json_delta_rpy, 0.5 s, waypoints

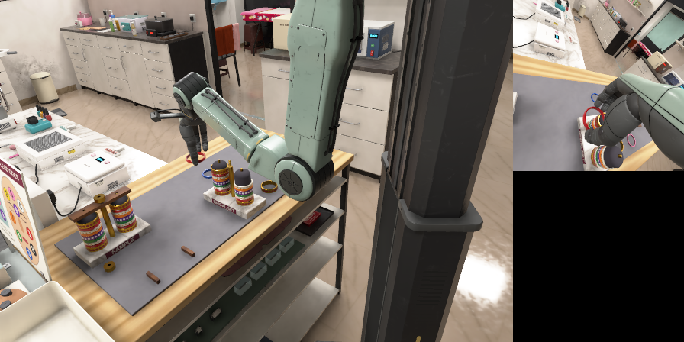R 439 -311 221, 1 0 -100, 31 -95 1, 54, tips 20 16 149, 27 89 150, 5 89 150, -16 82 146. Base. Camera 120 630 723, 12 -85 -51, -99 -10 -7

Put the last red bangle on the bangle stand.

{"arm": {"position": {"x": -106.3, "y": -16.2, "z": -1.0}, "rotation": {"roll": 0.1, "pitch": 0.3, "yaw": -32.1}, "grip": 0.34, "thumb": {"thumb_x": 0.3, "thumb_y": 4.6, "thumb_z": -0.2}, "index": {"index_x": 0.0, "index_y": -2.0, "index_z": -0.4}, "middle": {"middle_x": 0.1, "middle_y": -2.1, "middle_z": -0.4}, "ring": {"ring_x": 0.0, "ring_y": -0.1, "ring_z": 0.0}}}
